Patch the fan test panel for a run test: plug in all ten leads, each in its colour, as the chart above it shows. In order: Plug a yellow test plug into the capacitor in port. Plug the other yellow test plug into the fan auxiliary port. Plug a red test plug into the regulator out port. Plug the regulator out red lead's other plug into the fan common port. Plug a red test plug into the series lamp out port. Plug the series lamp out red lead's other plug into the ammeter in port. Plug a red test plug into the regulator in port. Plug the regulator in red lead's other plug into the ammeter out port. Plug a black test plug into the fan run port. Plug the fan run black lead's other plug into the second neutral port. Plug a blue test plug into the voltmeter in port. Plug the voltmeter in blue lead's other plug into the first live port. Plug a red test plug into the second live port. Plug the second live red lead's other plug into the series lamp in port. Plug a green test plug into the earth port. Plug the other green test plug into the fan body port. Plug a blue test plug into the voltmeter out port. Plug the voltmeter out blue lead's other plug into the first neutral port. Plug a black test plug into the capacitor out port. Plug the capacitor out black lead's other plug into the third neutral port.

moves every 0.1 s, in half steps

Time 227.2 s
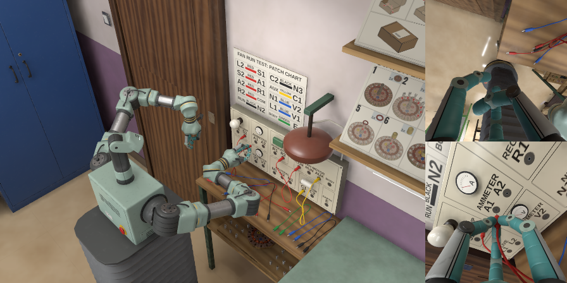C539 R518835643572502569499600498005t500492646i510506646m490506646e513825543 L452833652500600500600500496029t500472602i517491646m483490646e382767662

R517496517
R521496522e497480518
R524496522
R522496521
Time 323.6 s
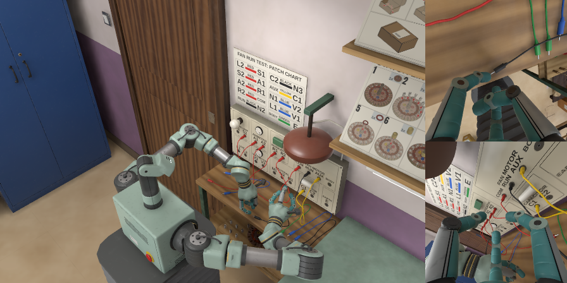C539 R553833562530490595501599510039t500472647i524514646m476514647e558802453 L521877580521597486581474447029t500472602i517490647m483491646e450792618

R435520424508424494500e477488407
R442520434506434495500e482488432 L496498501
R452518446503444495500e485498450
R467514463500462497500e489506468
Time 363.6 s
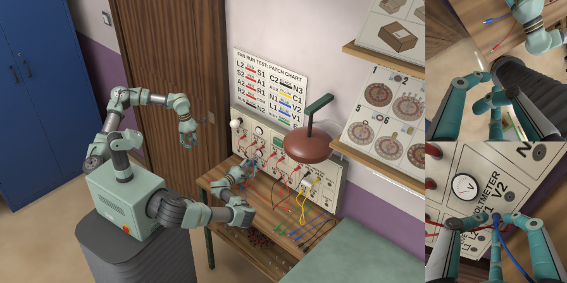C539 R524868649573501569500600499034t500474647i521513647m478512647e508847546 L452833650518597481568474432029t500471603i517490647m483490647e372764658

R499498498m497502500 L513498469502504499500
R495498494 L512498467
R483496483 L512498467500504500500
R468492467i499500500 L510496465
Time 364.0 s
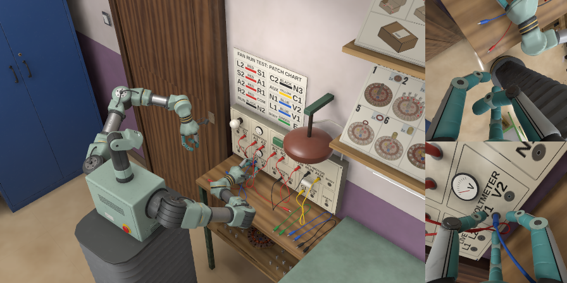C539 R524868648573501569500600499041t500471647i525514647m475514646e508848546 L454834646518597482567474431029t500471603i517490647m483490647e374763657

R448484453502498499500 L510496465500504500500
R430476438502494499500 L510498465
R418462433502482499500e522504448 L510498465
R412446435502464499500e545474439 L512498467500502500500
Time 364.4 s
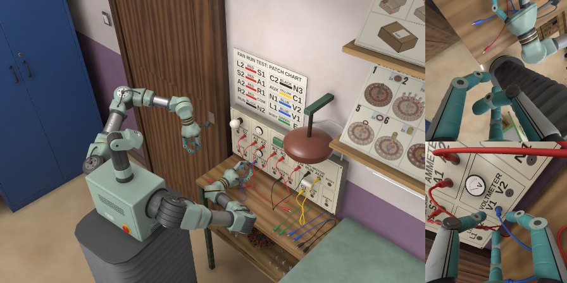C539 R515865641571501571500600499040t500471647i524514647m476514646e508851540 L456833641518597481566474430029t500471603i517490647m483490647e376763657

R416434445502442499500 L513498466500504500500
R419424458502424499500 L513498466
R424422467502414499500 L513498466500504500500
R427424475502412499500 L510498468
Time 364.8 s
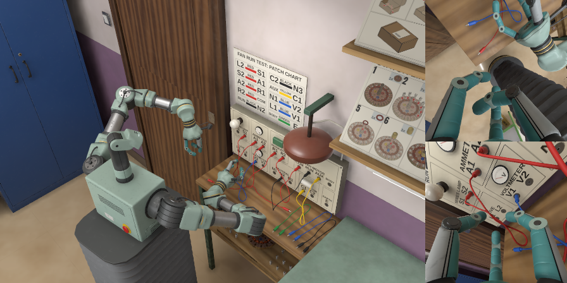C539 R502855635545500589500600500040t500471647i524514647m476514646e520840529 L458833636517597481565474428029t500471603i517490647m483490647e379762656

R435434478500420500500 L508498472
R449448482500434500500 L505498478500502500500
R463464487497452500500 L503498485
hold
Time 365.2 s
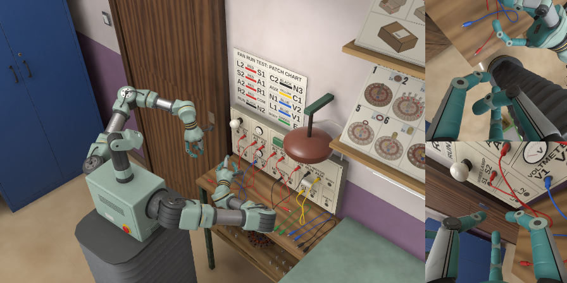C539 R493847632510499599500600501040t500471647i524514647m476514646e528826521 L460833633517597481564474428029t500471603i517490647m483490647e381762655

hold
R493494498500494500500
hold
hold
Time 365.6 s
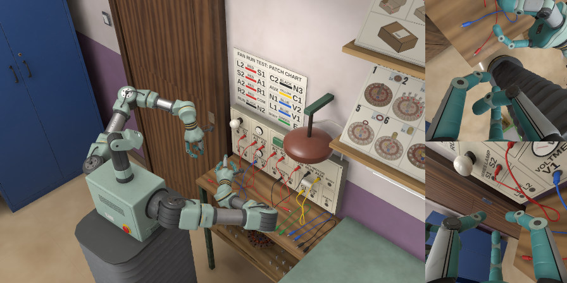C539 R492846632504500600500600500040t500471647i524514647m476514646e529823519 L460833632517597481564474428029t500471603i517490647m483490647e382762655

hold
hold
hold
hold
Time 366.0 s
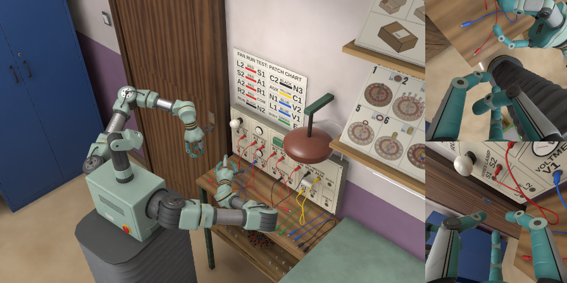C539 R492846632504500600500600500040t500471647i524514647m476514646e529823519 L460833632517597481564474428029t500471603i517490647m483490647e382762655

L496496501
hold
hold
hold
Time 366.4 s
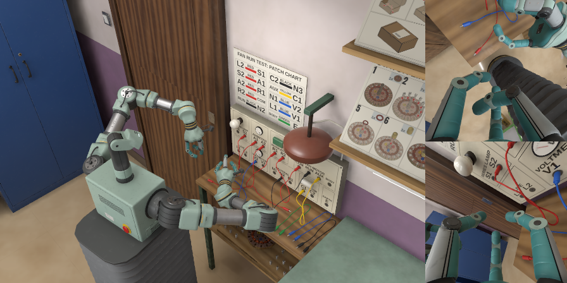C539 R492846632504500600500600500040t500471647i524514647m476514646e529823519 L460833633517597481564474428029t500471603i517490647m483490647e381762655

hold
B502500495
B508499481
B516498462
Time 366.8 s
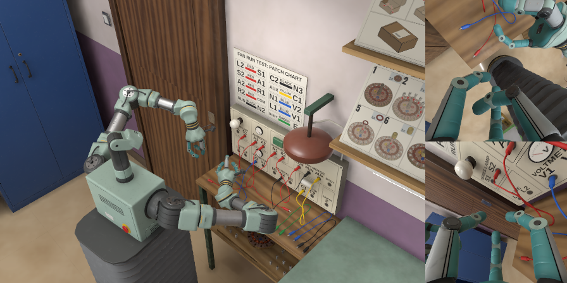C539 R495845629507500600500600500040t500471647i524514647m476514646e529823517 L463833631517597480561474426029t500471603i517490647m483490647e384762656

B521497449
B521497448
B517498458
B510499477
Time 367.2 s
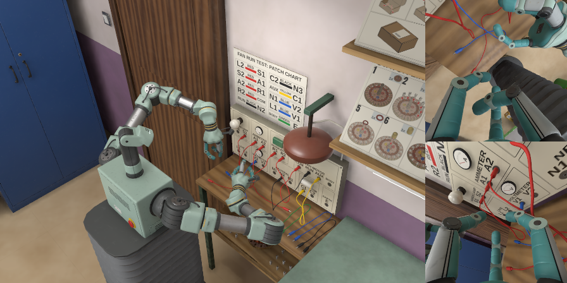C539 R515847621520500598500600500040t500471647i524514647m476514646e532823505 L483834627513597478552474418029t500471603i517490647m483490647e407762661

L486492493500500497500
hold
hold
hold
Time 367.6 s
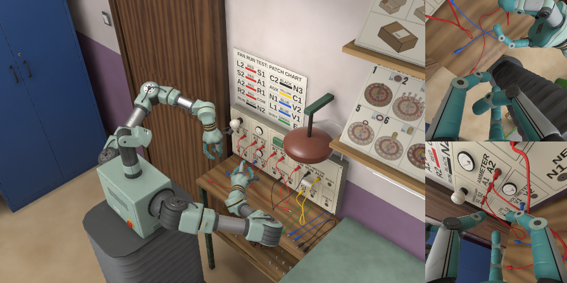C539 R513845620520500598500600500040t500471647i524514647m476514646e532823504 L481833626515596478551474418029t500471603i517490647m483490647e408762662

hold
hold
hold
L496496498
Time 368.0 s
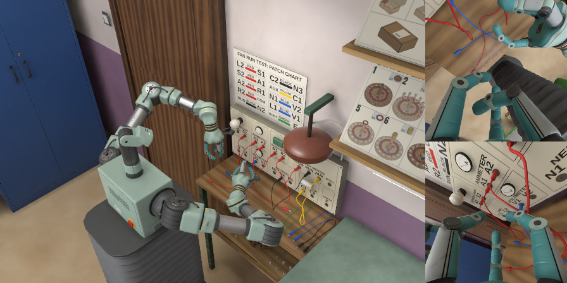C539 R514846621520500598500600500040t500471647i524514647m476514646e532823504 L483833627514597478551474418029t500471603i517490647m483490647e408762662

hold
hold
hold
R485492494503496500500 L498510510500500497500
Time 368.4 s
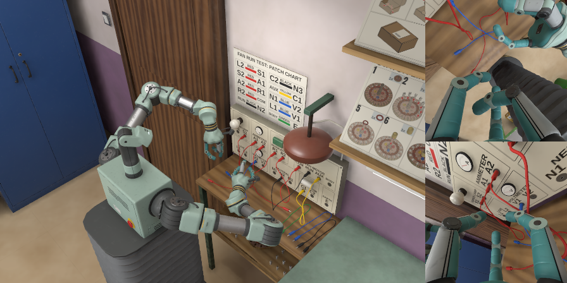C539 R514846621520500598500600500040t500471647i524514647m476514646e532823504 L482833627514597478551474418029t500471603i517490647m483490647e408762662

R467486486504490499500 L496522524499498493500
R435476471510480500500 L494548552498498491500
R409466459513470500500 L494570575495496488500
R388460453517464499500 L497594593495498488500
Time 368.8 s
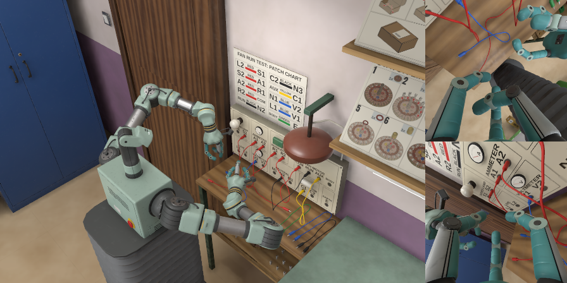C539 R505843617511495599500600505040t500471647i524514647m476514646e531824501 L482840634519596477551471419029t500471603i517490647m483490647e406766665

R383458449517460499500e496502467 L501612601495498488500
R398464455516466497500e496502477 L508626600496500493500
R418470464513472500500 L512634596496500498500
R450480477 L517634587497500503500
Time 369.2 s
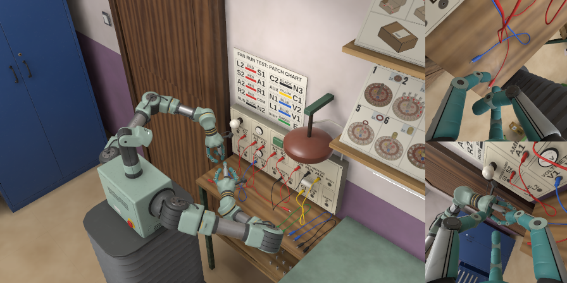C539 R490837610494487599499599512040t500471647i524514647m476514646e531824496 L484859649522594474550467420029t500471603i517490647m483490647e403780670

R471488487 L519626576497500505500
L517604558498502507500
R493496498502498499500 L512578542498502507500
R496496498 L508546525
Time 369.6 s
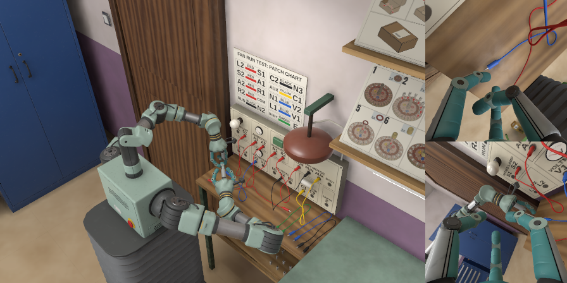C539 R487837609491486599499599514040t500471647i524514647m476514646e531825496 L487875658518594472551467420029t500471603i517490647m483490647e409793669

L502522512
hold
hold
hold
hold
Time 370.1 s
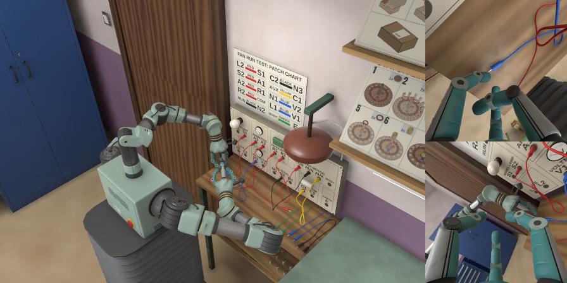C539 R487837609491486599499599514040t500471647i524514647m476514646e531825495 L487877659517595472551467420029t500471603i517490647m483490647e410796669

L502504496
L506512492
L515526487
L522538482
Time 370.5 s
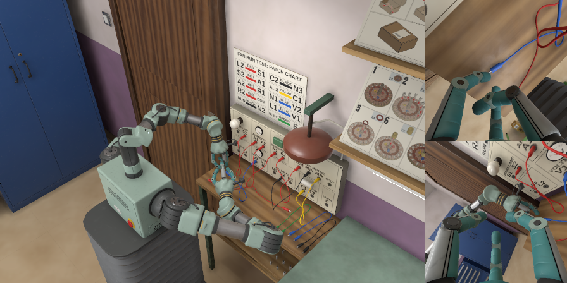C539 R487837609491486599499599514040t500471647i524514647m476514646e531825495 L488878658517595472551467420029t500471603i517490647m483490647e412797668

L522544482
L518542485
L512534490
L506522495
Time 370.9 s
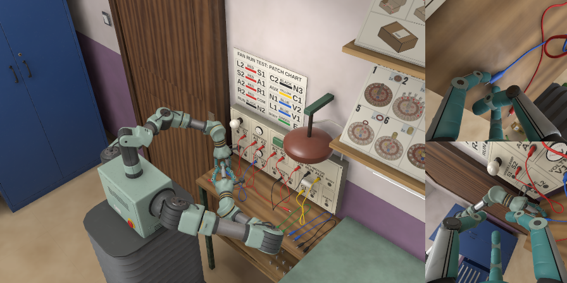C539 R488837609491486599499599514040t500471647i524514647m476514646e531825496 L491885656517595472551467420029t500471603i517490647m483490647e416802666

L502512496
hold
hold
hold
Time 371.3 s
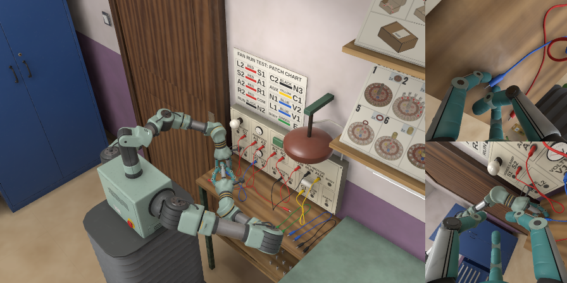C539 R487837609491486599499599514040t500471647i524514647m476514646e531825496 L492886656518595473551468420028t500471603i516491646m484491646e416803665

Li501499501m499499501
Lm499498502
Li492504501m509504501
Li486508494m514508494
Li488507494m512506494
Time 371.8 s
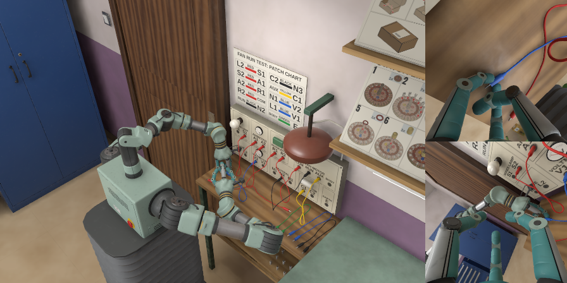C539 R487837609491486599499599514040t500471647i524514647m476514646e531825496 L492887656517595473551468420019t500471603i511496646m489496646e416803665

Li493501496m507501496
Li494498498m506498498
hold
Lt500501498
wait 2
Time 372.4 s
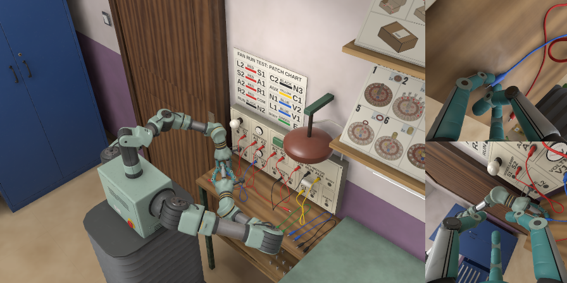C539 R488837609491486599499599514040t500471647i524514647m476514646e531825495 L492887656518595473551467420019t500472601i512496645m489496645e416803665

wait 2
R492496506 L497492500
R489496515 L496480498502502499500
R482496528 L491452495503506497500
R476494540 L481422487506510492500
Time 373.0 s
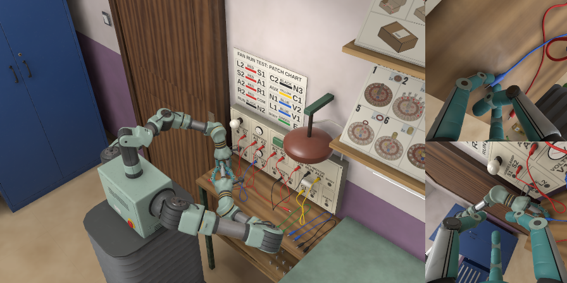C539 R487837611491486599499599514040t500471647i524514647m476514646e531825498 L492885656518595473550468420019t500472601i512494646m489495646e416802666

R468494550 L465390474514522486500
R464492556 L448368462522532479500e431390529
R462494560 L435352456530544473500
R463494562 L428344453534550469500
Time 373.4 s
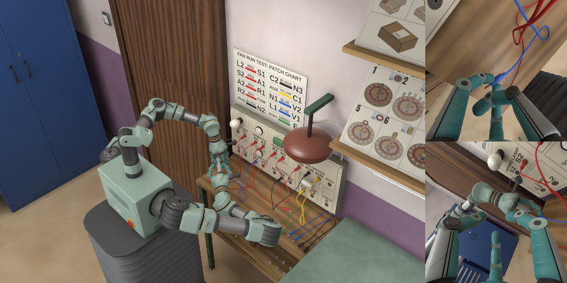C539 R482836618491486599499599514040t500471647i524514647m476514646e530828508 L486868652523595479536472411019t500472601i512494646m489495646e406787670

R466500565e491512583 L429342458534552469500
R471508568e488512583 L437348464531550469500
R477518569 L448376475526540475500
R482528569 L463408484519530482500
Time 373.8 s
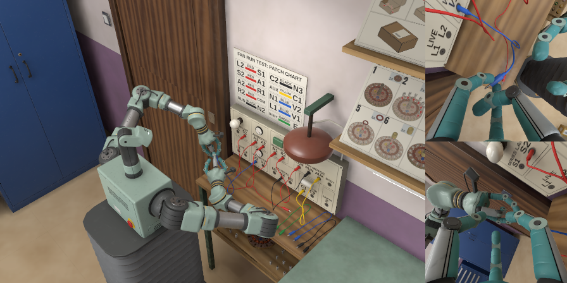C539 R478837628491486599499599514040t500471647i524514647m476514646e529830520 L477845647534593488509485402019t500472601i512494646m489495646e392771671

R489528559 L478444489512518490500
R493524545
R496514527
L497494497
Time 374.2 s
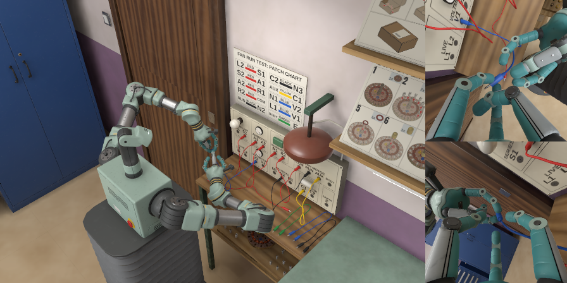C539 R476841637491486599499599514040t500471647i524514647m476514646e526833527 L475839646537592491500490401019t500472601i512494646m489495646e387767671

L497496497500502500500
hold
R499498498
hold
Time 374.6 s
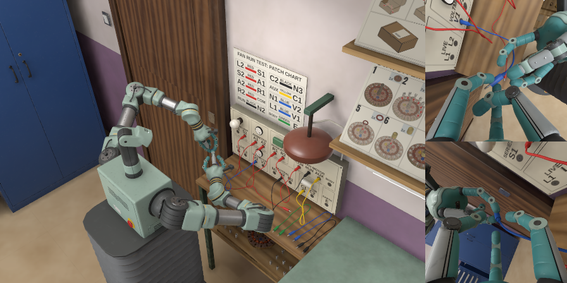C539 R476841637491486599499599514040t500471647i524514647m476514646e526833527 L474839646537592490500490401019t500472601i512494646m489495646e387767671

hold
hold
hold
R500498497 L500498497
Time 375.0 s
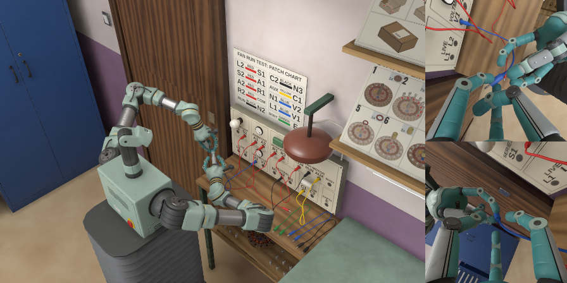C539 R476842637491486599499599514040t500471647i524514647m476514646e526833527 L474839646537592490500490401019t500472601i512494646m489495646e387767671

hold
hold
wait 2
R498498501503498500500t500506500i496497500m504498500
R499498506506496498500
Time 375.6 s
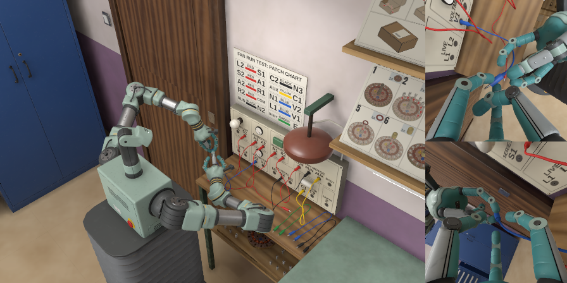C539 R476842637491486599499599514038t500473647i523514647m476514647e526833527 L475839646537592490500490401019t500472601i512494646m489495646e387767671

R502498514512494495500t500506500i496497500m504498500
R502498522516490494500t500506500i495497500m504498500
R501500523516490494500t500506500i495497500m504498500
R500500518513492494500t500506500i495497500m504498500
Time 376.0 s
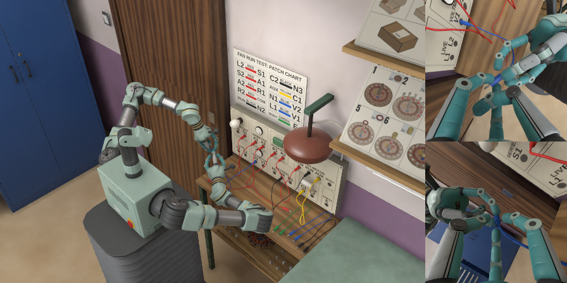C539 R477842640487480597500598521024t500481647i517510647m481511647e525835528 L475839646537592490500490401019t500472601i512494646m489495646e387767671

R498502510t500506500i495497500m504497500
R498500504t500506500i495497500m504497500
Rt500506500i495497500m504497500
Rt500506500i495497500m505498500
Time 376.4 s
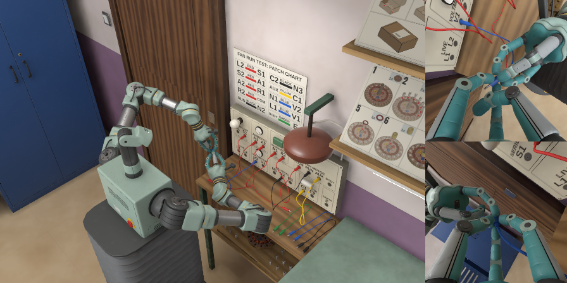C539 R477842641485477596502597524011t500488647i512507647m486508647e524836529 L475839646537592490500490401020t500472601i512494646m489495646e387767671

Rt500501499i499499499m505498500
Rm502499500
Rt500511494i487492492m510494493
Rt500519490i478488486m518489487
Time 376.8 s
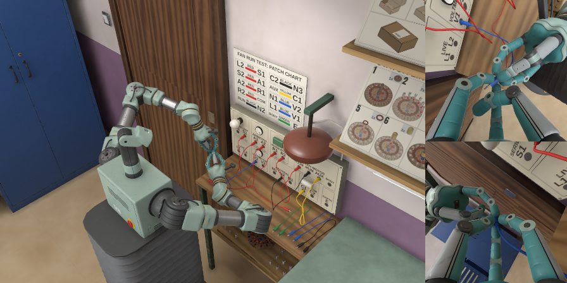C539 R477842641485477596502597524008t500490647i511506647m489506647e524837529 L475839646537592490500490401020t500472601i511494646m488494646e387767671

Rt500519490i477487485m519489486
Rm519489487 Lt500499501
Lm508502497
Lt500500499
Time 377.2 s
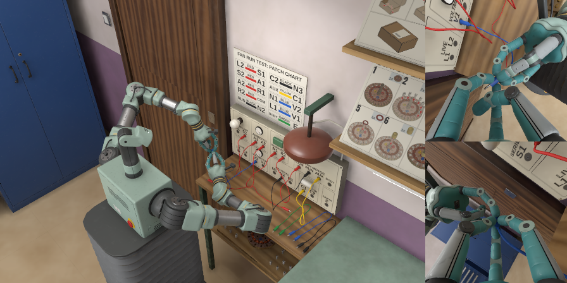C539 R477842641485477596502597524006t500492646i510506646m489506646e524836529 L475839646537592490500490401020t500472602i511494646m488494646e387767671

hold
hold
hold
Li508496500m492495500
Lt500500501i508495499m492495499
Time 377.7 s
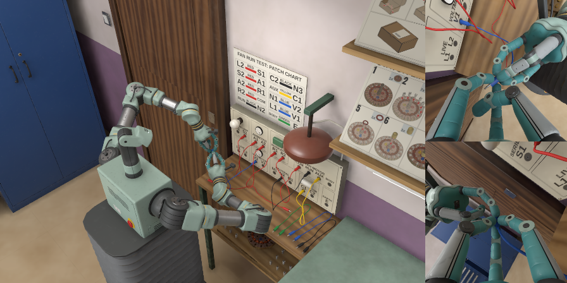C539 R477842641485477596502597524006t500492646i510506646m489506646e524837529 L475839646537592490500490401021t500472600i512494645m488494646e387767671

Lt500500502i508495499m492495499
Li503498500m496498500
Li499500501m501500501
Li498501502
